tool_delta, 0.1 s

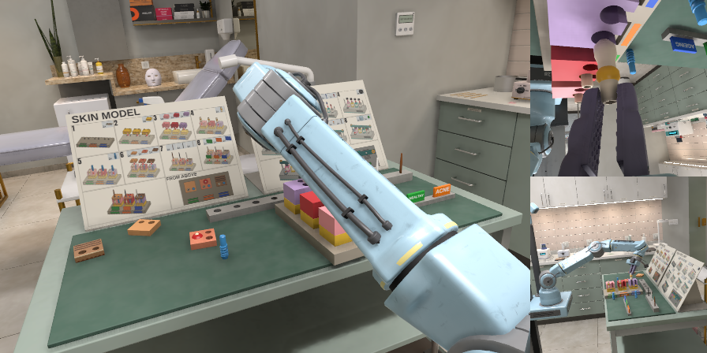R 73 259 804, 44 84 -31, 59 -1 81, 12. Camera 409, -2 34 94, 100 7 0

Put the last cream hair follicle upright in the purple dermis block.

R502499504500499500495
